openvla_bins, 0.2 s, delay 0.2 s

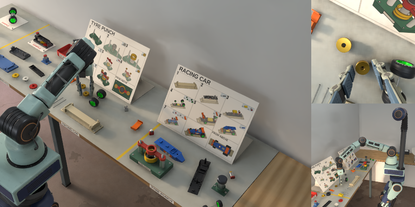R -357 -62 2132, -2 74 67, 100 1 2, 43. Base. Camera 1414, 2 -74 -67

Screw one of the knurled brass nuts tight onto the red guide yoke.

128 128 128 128 128 128 37 128 128 128
